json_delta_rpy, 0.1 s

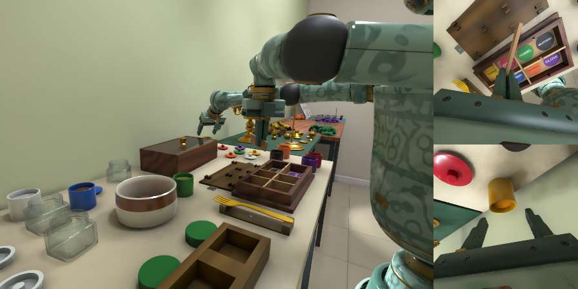R 717 -465 78, 40 -50 -76, 78 63 0, 73. L 459 -65 132, 0 0 -100, -92 -39 0, 4. Base. Camera 464 578 265, 19 -96 -22, -98 -20 3

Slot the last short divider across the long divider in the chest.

{"left": {"position": {"x": -8.7, "y": -4.4, "z": -3.8}, "rotation": {"roll": 0.0, "pitch": -0.1, "yaw": 4.1}, "grip": 0.00}}
